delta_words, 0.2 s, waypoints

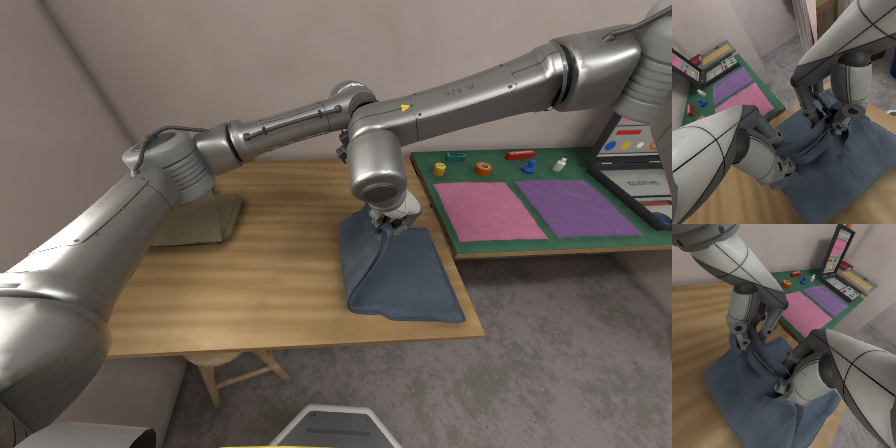R 98 420 372, -22 97 10, 88 15 45, 1, tips 18 46 133, 26 62 137, 7 64 136, -12 54 129. L 99 426 460, -16 97 -16, -98 -15 10, 1, tips 17 -39 134, 26 -55 136, 10 -58 136, -11 -48 129. Base. Head 3 48. Camera 1358, 0 74 67, 100 0 0

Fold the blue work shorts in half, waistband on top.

R right 25 down 26 away 1 tipnear 1 tipleft 1 close 1t505539476i493470485m499485493r500499499 L right 23 down 25 away 1 tipaway 0 close 1t507454474i490529485m495517491r500501499 B500500500 E504500
